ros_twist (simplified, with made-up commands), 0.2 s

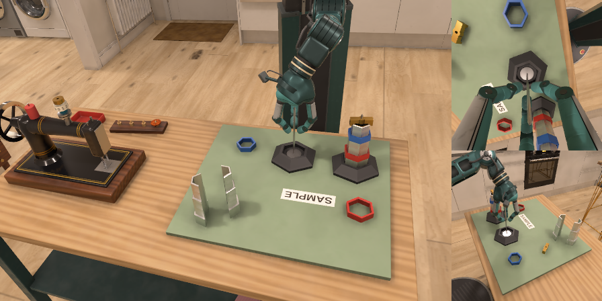R 380 -149 125, -4 -2 -100, -36 93 0, 18, tips 0 -17 152, 15 9 152, -15 9 152. Base. Camera 1161 -284 713, -77 -5 -64, 3 99 -11

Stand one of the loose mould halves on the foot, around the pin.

twist: {linear: {x: 0.000, y: 0.000, z: 0.193}, angular: {x: 0.00, y: 0.00, z: 0.00}}
gripper: {position: 0.018}
thumb: {thumb_x: 0.000, thumb_y: 0.000, thumb_z: 0.000}
index: {index_x: 0.000, index_y: 0.000, index_z: 0.000}
middle: {middle_x: 0.000, middle_y: 0.000, middle_z: 0.000}
cmd_vel: {linear: {x: 0.000, y: 0.000}, angular: {z: 0.00}}
